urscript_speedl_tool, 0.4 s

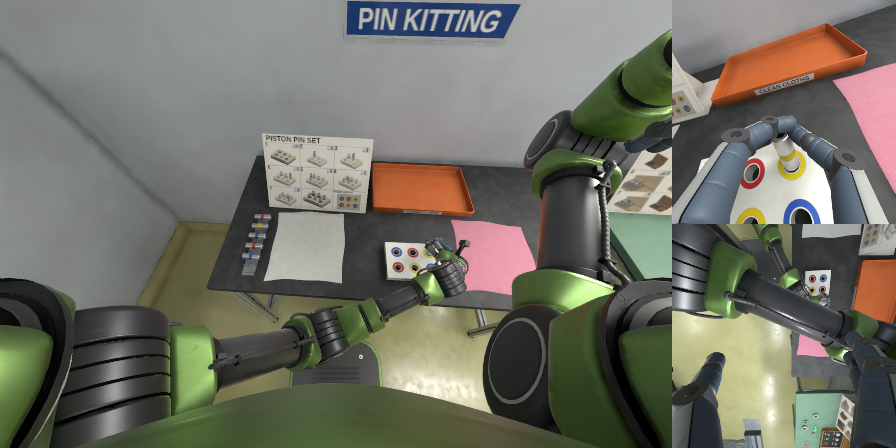R 341 154 132, 0 100 0, 0 0 100, 126, tips 0 -75 146, 12 74 147, -12 74 147. L 353 696 368, 3 49 87, 92 33 -22, 2, tips 0 12 145, 12 4 142, -12 -19 147. Base. Head 0 57. Camera 1655, 0 84 54, 100 0 0

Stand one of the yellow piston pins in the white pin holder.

speedl(in_tool([0.000, 0.000, 0.000, 0.00, 0.00, 0.00]), a=5) # right
rq_move(0) # right
set_thumb([0.000, 0.000, 0.000]) # right
set_index([0.000, 0.000, 0.000]) # right
set_middle([0.000, 0.000, 0.000]) # right
speedl(in_tool([-0.033, 0.009, -0.025, 0.16, 0.43, -0.04]), a=5) # left
rq_move(255) # left
set_thumb([0.000, 0.000, 0.000]) # left
set_index([0.000, 0.000, 0.000]) # left
set_middle([0.000, 0.000, 0.000]) # left
set_base([0.000, 0.000, 0.000])
set_head([0.00, 0.00])
